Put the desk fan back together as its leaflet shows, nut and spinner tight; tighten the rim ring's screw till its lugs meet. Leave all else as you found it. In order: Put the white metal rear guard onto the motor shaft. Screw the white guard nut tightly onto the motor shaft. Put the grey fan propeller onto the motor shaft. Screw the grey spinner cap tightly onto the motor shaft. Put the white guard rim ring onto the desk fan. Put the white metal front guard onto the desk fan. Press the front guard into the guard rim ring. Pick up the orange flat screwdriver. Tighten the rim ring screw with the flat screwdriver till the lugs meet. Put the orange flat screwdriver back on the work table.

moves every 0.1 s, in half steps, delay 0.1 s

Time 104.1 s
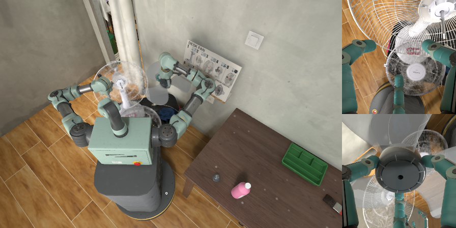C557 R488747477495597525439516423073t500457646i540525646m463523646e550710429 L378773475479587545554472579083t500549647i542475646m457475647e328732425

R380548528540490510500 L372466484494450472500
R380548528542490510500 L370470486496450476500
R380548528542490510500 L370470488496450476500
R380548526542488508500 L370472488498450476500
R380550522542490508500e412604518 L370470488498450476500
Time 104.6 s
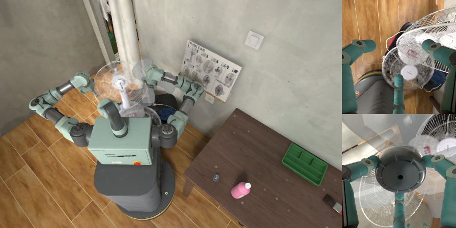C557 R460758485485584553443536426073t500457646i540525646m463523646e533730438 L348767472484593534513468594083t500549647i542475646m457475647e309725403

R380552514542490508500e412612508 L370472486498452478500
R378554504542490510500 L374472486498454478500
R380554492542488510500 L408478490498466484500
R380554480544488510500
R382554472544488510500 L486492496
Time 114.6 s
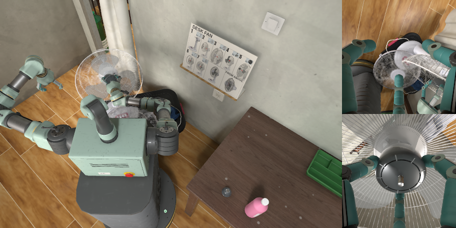C557 R399794506463530588419535453073t500457646i540525646m463523646e488768431 L326762470488595528481470593083t500549647i542475646m457475647e303722391

hold
hold
Rt500527492i459479483m539479481
Rt500512498i481491496m518490495
Rt500499500i500500501m500500501
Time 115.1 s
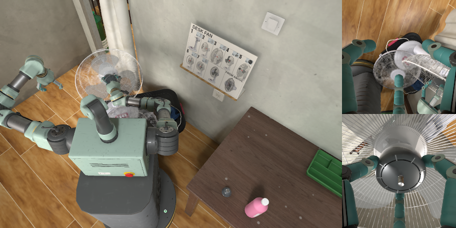C557 R399794505463530588419535453073t500457646i540525646m463523646e488768431 L326762470488595528481470593083t500549647i542475646m457475647e303722391

Rt500498500i501501500m499501500
Rt500497500i502501500m498501500
Rt500497500i502502500m497502500
Rt500493500i505502500m494502500
Rt500495500
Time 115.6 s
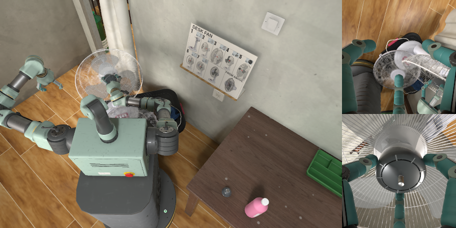C557 R399794506463530588419535453082t500453646i544527647m459525646e488768431 L326762470488595528481470593083t500549647i542475646m457475647e303722391

Ri501499500
Rt500499500
hold
Ri499499500
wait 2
R514486466t500505500i496498500m505497501 Lt500495500i496503500m504502500
R530476436
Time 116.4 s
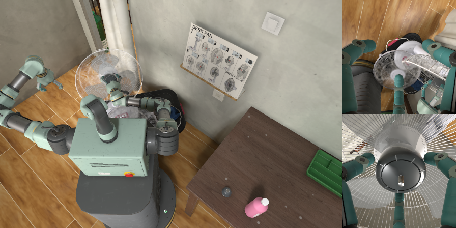C557 R400794505463530588419535454087t500449646i545526647m456526646e488768431 L326762470488595528481470593081t500548647i542476646m458476647e303722391

R548466412498496496500t500505500i496498500 Lt500495500i496503500m504502500
R564462412496492488500i496498500m503498500 Lt500495500i496503500m504503500
R586460422490482470500t500509499i488493498m511493498e600472514 Lt500495500i496502500m504503500
R604460434484472454500t500503500i497498500m504497500e616430532 Lt500495500i496502500m504503500
R618458444480466440500t500498500i502501500m497501500e626394542 Lt500495500i496502500m505502500
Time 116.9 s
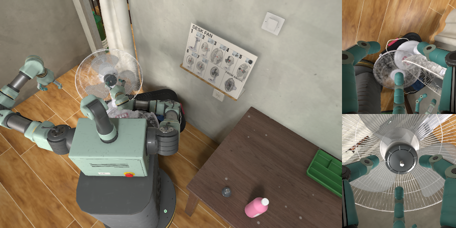C557 R413787488460539583428543445065t500459646i535520646m466520646e507768431 L326762470488595528481470593066t500540647i536480647m464480647e303722391

R624460448478462436500e622372540 Lt500494500i496502500m505502500
R628460450478460434500 Lt500494500i496502500m505502500
R628460450478460434500 Lt500494500i496502500m505503500
R628460452476460434500 Lt500494500i496503500m505503500
R626462452476460434500 Lt500494500i496503500m505503500
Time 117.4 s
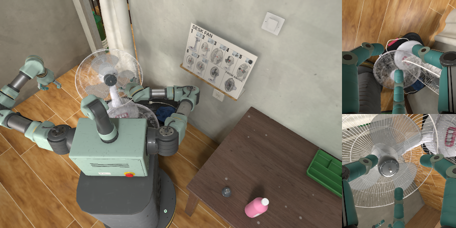C557 R439781478465568565470557424076t500454646i540523646m460523646e530741437 L326762470488595528481470593050t500531647i530483647m471483647e303722391

R628466456474460436500 Lt500494500i496502500m505503500
R630470458472460442500 Lt500494500i496502500m505503500
R632476462468460452500 Lt500494500i496502500m505503500
R634482464466460462500 Lt500494500i496502500m505503500
R636488466462462468500 Lt500494500i496502500m505503500
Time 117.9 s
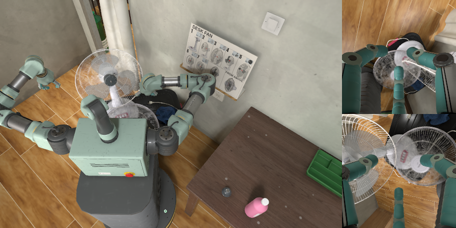C557 R466776469480589541515544412076t500454646i540523646m460523646e547718431 L326762470488595528481470593034t500521647i524486647m479487647e303722391

R636490468462462472500 Lt500494500i496502500m505503500
R634492470462462472500 Lt500494500i496503500m505503500
R632494470462462472500 Lt500494500i496503500m505503500
R632496472462462472500 Lt500494500i496503500m505503500
R626496472464464474500 Lt500494500i495502500m505503500
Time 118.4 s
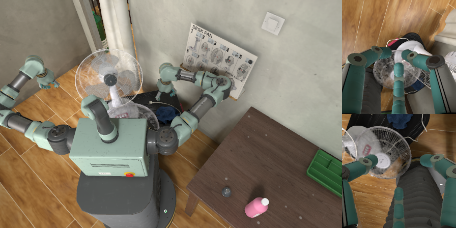C557 R494776462493599512545514412076t500454646i540523646m460523646e560712421 L326762470488595528481470593017t500512647i519490647m486491647e303722391

R590496480474474482500 Lt500494500i495502500m505503500
R548496488484486490500 Lt500494500i495502500m505503500
R516498494 Li495503500m505503500
Li495503500m505503500
Li495503500m506504499
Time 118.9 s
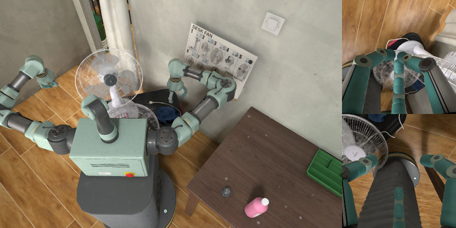C557 R506775460500600500556500417076t500454646i540523646m460523646e562710418 L326762470488595528481470593003t500505648i511493647m492495648e303722391

Li495503500
Li495503500m504503498
Lt500498499i495503499 B499500499
Lt500496498i496502498m506504497 B490502490
Lt500495497i496502497m507504496 B476505475
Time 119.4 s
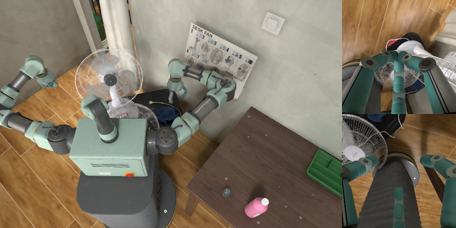C557 R507776458500600499555499416076t500454646i540523646m460523646e563710415 L327763470488595528482470594000t500506648i508495648m493496648e303722391

B462507461
Li496503497m507505496 B455509456
Lt500495497i495503497m508505496 B457508458
R500498502 Lm507504496 B469506469
B486502485
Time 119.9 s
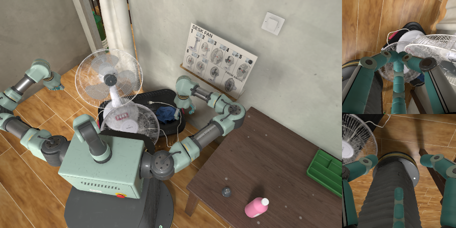C557 R517774426500600501543501410076t500454646i540523646m460523646e566710378 L340761462492595531495469595000t500506647i507495647m494496648e306722390

B494498490
Lt500496497 B492491480
B483485464
Lm506503496 B475480451
Lt500496498 B468476440
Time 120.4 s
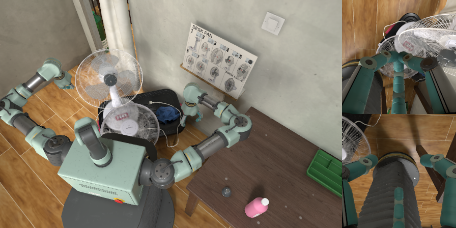C557 R531776412500600499533499406076t500454646i540523646m460523646e575710356 L359763466495595530505470595000t500506647i507496647m494496648e317722395

B464473432
B462471427
B462471426
B463472428
B465474433
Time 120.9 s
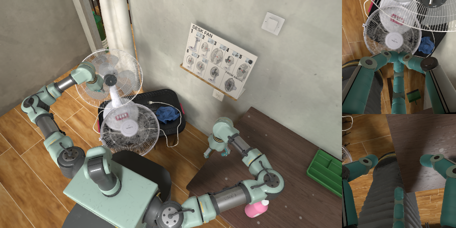C557 R560776361500600500508500400076t500454646i540523646m460523646e588710296 L409762458503595530529470591000t500506647i507496647m494496647e349722401

B469477441
B475481452
Lm506502497 B482486465
Lt500497498 B490492480
hold
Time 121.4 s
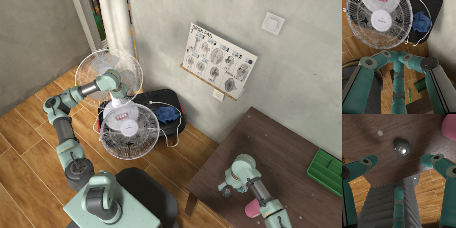C557 R570775327500600500492500400076t500454646i540523646m460523646e588710260 L436762446508595530543470585000t500506647i507496647m494496647e369722401

hold
hold
hold
hold
hold
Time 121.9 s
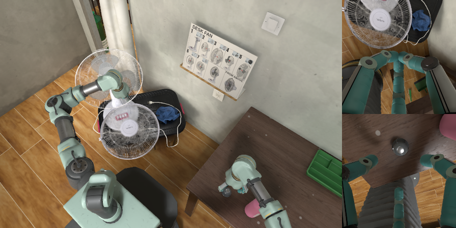C557 R570775327500600500492500400076t500454646i540523646m460523646e588710259 L436762447508595529543470585000t500507646i507496647m494496647e369722401

hold
hold
hold
Lm505502497
hold
hold
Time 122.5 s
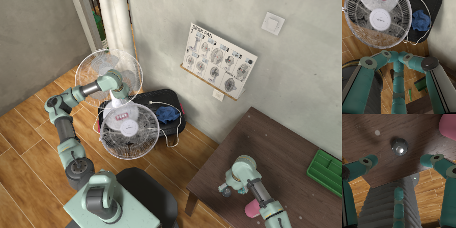C557 R570775327500600500492500400076t500454646i540523646m460523646e588710259 L436762447508595529543470585000t500507646i507496647m493496647e369722400

R502540498
R506582498
R506612496
R506612496 Lt500497498
R504592496
R502570498
